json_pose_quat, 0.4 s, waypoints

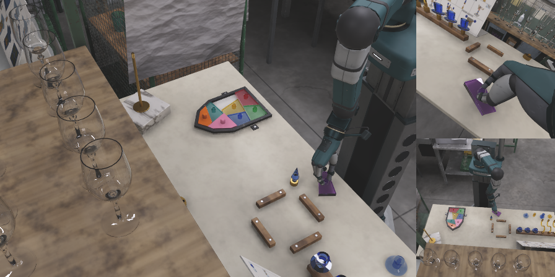R 336 231 31, -7 30 -95, 97 23 0, 5, tips 15 33 124, 15 61 125, 7 45 63. Camera 989 911 1151, -24 -64 -73, -93 37 -1
{"arm": {"position": [0.336, 0.231, 0.031], "rotation": [0.122, -0.615, -0.773, -0.094], "gripper": 0.005, "thumb": [0.015, 0.033, 0.124], "index": [0.015, 0.061, 0.125], "middle": [0.007, 0.045, 0.063]}}

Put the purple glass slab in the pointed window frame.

{"arm": {"position": [0.352, 0.222, 0.149], "rotation": [0.118, -0.630, -0.761, -0.097], "gripper": 0.000, "thumb": [0.016, 0.043, 0.121], "index": [0.017, 0.052, 0.122]}}
